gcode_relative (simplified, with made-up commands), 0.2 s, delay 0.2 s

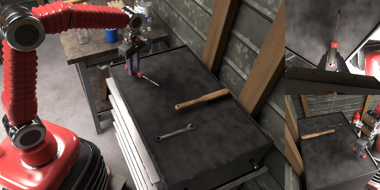R 479 -251 48, 0 -1 -100, -96 28 -1, 33. Camera -273 -611 806, 61 26 -75, 38 -92 0

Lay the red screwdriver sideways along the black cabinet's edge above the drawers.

G91 G1 X-6.2 Y11.4 Z-10.3 A0.0 B0.0 C-8.4 S0.0
